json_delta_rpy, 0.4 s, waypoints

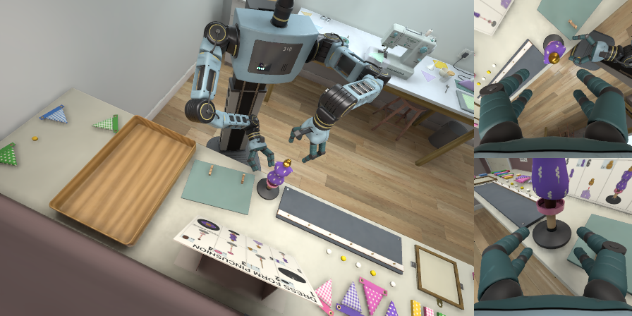R 420 -10 74, 92 21 -34, 21 -98 -2, 69, tips 19 -43 131, 19 43 131, -19 43 131, -19 -43 131. L 509 32 366, 0 0 -100, -96 -29 0, 69, tips 19 43 131, 19 -43 131, -19 -43 131, -19 43 131. Base. Camera 865 -350 937, -49 21 -85, 14 98 16

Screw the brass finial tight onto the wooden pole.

{"done": true}
